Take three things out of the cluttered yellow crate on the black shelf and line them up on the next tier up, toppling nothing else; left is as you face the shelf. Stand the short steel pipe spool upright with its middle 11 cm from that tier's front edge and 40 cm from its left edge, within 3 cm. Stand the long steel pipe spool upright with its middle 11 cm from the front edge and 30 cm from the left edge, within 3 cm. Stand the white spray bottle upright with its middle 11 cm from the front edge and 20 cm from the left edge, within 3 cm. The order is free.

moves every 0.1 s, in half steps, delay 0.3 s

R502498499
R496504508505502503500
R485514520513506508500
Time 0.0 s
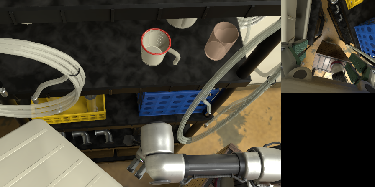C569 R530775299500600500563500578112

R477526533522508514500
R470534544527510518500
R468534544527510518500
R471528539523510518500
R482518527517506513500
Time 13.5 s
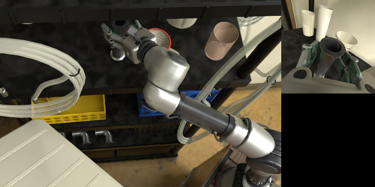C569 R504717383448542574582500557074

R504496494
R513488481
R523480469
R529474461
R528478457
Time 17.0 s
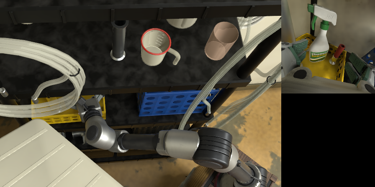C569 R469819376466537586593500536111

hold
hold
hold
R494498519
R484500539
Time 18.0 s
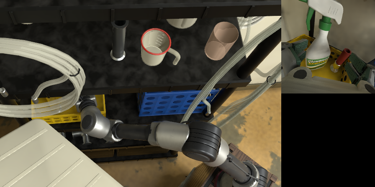C569 R463822388465537586593501537111

R460526524499502503500
R472538516500504500500
R484548509503504495500
R495546504
R499540503501500497500
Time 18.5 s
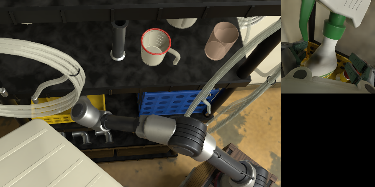C569 R453829398466537586593503536111

R501530504
R500524506
R501510504500500500500
hold
R502496499
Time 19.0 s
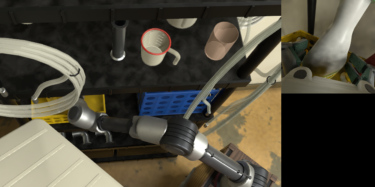C569 R452839399467536587594500535112

R502498499500500500460
R502498499500500500460
R501496497500500500460
hold
hold
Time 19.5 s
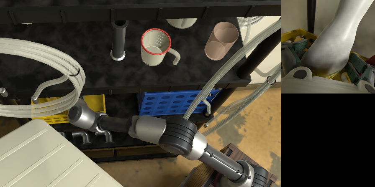C569 R452840399468537587594500535111

R502496499500500500460
R503496501500500500490
R502496499500500500490
R502496499500500500490
hold
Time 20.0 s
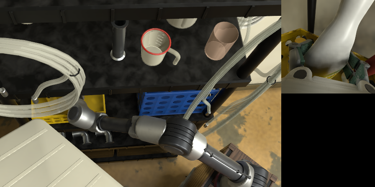C569 R452840399468537587594500535094

hold
hold
hold
hold
hold
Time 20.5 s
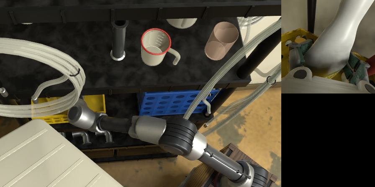C569 R452840399468537587594500535094

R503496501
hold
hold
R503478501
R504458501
